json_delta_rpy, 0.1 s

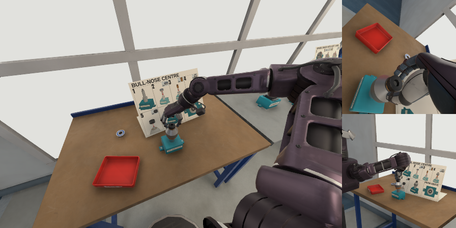R 440 -156 160, 0 -1 -100, 35 94 -1, 35, tips 13 15 105, 20 62 105, 5 63 105, -8 35 50, -18 34 45. Base. Camera 128 -33 526, 69 -26 -67, -36 -93 0

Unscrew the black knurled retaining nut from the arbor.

{"arm": {"position": {"x": -0.7, "y": 0.5, "z": 0.1}, "rotation": {"roll": -0.1, "pitch": 0.3, "yaw": -7.2}, "little": {"little_x": -1.0, "little_y": 1.4, "little_z": -0.7}}}
